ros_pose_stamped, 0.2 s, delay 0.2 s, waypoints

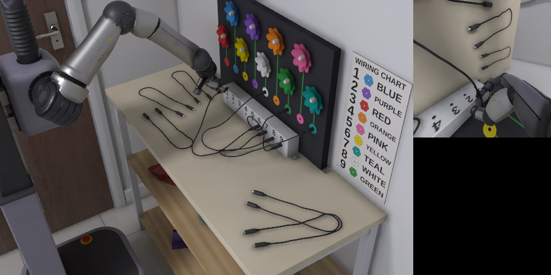R 615 -83 97, 63 -29 -72, 0 93 -37, 3, tips 16 26 90, 16 46 92, 5 38 52, -8 36 47. Base. Camera -89 -1319 1013, 36 70 -62, 87 -49 -6
pose: {position: {x: 0.6149, y: -0.0833, z: 0.0969}, orientation: {x: -0.065, y: 0.926, z: -0.179, w: 0.325}}
gripper: {position: 0.0032}
thumb: {thumb_x: 0.0155, thumb_y: 0.0259, thumb_z: 0.0904}
index: {index_x: 0.0161, index_y: 0.0457, index_z: 0.0923}
middle: {middle_x: 0.0054, middle_y: 0.0377, middle_z: 0.0525}
ring: {ring_x: -0.0082, ring_y: 0.0358, ring_z: 0.0470}
base: {forward: 0.0000, left: 0.0000, turn_left: 0.000}

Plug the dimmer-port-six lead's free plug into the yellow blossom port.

pose: {position: {x: 0.6199, y: -0.0830, z: 0.0985}, orientation: {x: -0.066, y: 0.926, z: -0.179, w: 0.327}}
gripper: {position: 0.0000}
thumb: {thumb_x: 0.0154, thumb_y: 0.0289, thumb_z: 0.0884}
index: {index_x: 0.0169, index_y: 0.0407, index_z: 0.0894}
middle: {middle_x: 0.0054, middle_y: 0.0370, middle_z: 0.0530}
ring: {ring_x: -0.0081, ring_y: 0.0351, ring_z: 0.0472}
base: {forward: 0.0000, left: 0.0005, turn_left: 0.000}
